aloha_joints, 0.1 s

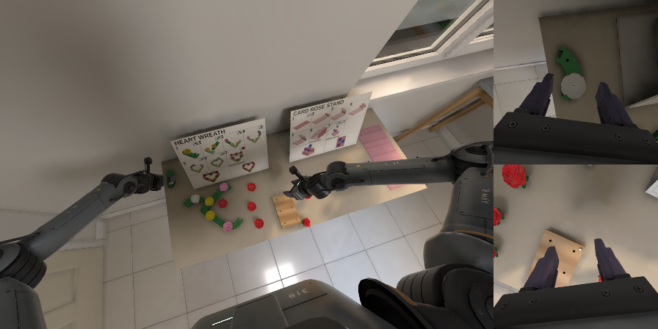R joints 69 65 -121 120 -27 -32 -90, 331 -266 108, 24 17 -96, 56 -83 0, 57. L joints 64 46 -103 77 -32 -14 -83, 561 303 76, 36 -12 -93, -31 -95 0, 66. Torso joints 585. Base. Camera 214 -16 892, 35 -10 -93, -28 -96 0
[1.117, 0.803, -1.806, 1.347, -0.562, -0.245, -1.449, 0.71, 1.205, 1.136, -2.114, 2.086, -0.471, -0.557, -1.565, 0.60, 0.585, 0.000, 0.000, 0.000]

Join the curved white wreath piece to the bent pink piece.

[1.100, 0.787, -1.809, 1.318, -0.542, -0.238, -1.459, 0.71, 1.205, 1.138, -2.114, 2.087, -0.472, -0.557, -1.566, 0.60, 0.584, 0.000, 0.000, 0.000]
